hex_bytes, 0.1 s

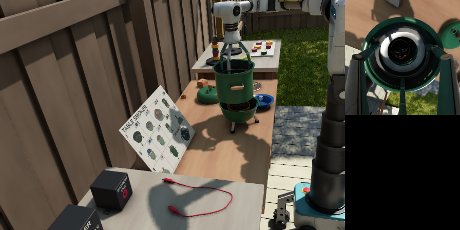R 228 553 1419, 0 100 0, 42 0 91, 151, tips 0 -83 203, 71 41 203, -71 41 203. Base. Camera 1578, -7 47 88, 99 14 0

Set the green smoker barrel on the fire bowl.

7F37F98037FC8087FE000800800800800800800800800800800800800
